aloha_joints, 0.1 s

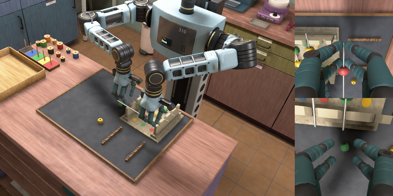R joints 86 28 -84 104 -91 92 -110, 424 -36 82, -1 6 -100, 99 11 -1, 32, tips 19 -24 131, 19 24 131, -19 24 131, -19 -24 131. L joints 124 31 -124 89 -63 79 46, 515 173 143, 0 5 -100, 100 0 0, 0, tips 19 8 131, 19 -8 131, -19 -8 131, -19 8 131. Torso joints 686. Base. Camera 1174 576 949, -62 -41 -67, -61 79 8
[2.159, 0.545, -2.167, 1.546, -1.093, 1.386, 0.798, 0.00, 0.019, 0.008, 0.131, 0.019, -0.008, 0.131, -0.019, -0.008, 0.131, -0.019, 0.008, 0.131, 1.497, 0.480, -1.464, 1.820, -1.591, 1.598, -1.911, 0.29, 0.019, -0.024, 0.131, 0.019, 0.024, 0.131, -0.019, 0.024, 0.131, -0.019, -0.024, 0.131, 0.686, 0.000, 0.000, 0.000]

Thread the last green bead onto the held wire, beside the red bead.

[2.159, 0.545, -2.167, 1.546, -1.093, 1.386, 0.797, 0.00, 0.019, 0.004, 0.130, 0.019, -0.001, 0.128, -0.019, -0.003, 0.129, -0.019, 0.003, 0.129, 1.505, 0.474, -1.461, 1.816, -1.596, 1.610, -1.623, 0.29, 0.019, -0.024, 0.131, 0.019, 0.024, 0.131, -0.019, 0.024, 0.131, -0.019, -0.024, 0.131, 0.686, 0.000, 0.000, 0.000]
